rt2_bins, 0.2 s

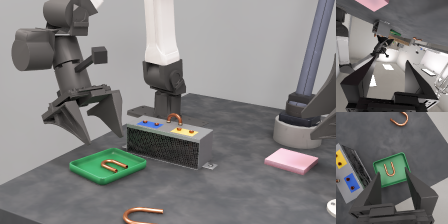R 378 -207 64, 12 52 -85, 98 -22 1, 64. L 203 93 110, 49 -84 -24, 84 53 -13, 75. Camera 949 327 351, -78 -55 -30, -59 81 4

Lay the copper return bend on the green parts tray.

0 122 119 147 128 128 126 38 128 128 128 128 128 128 0
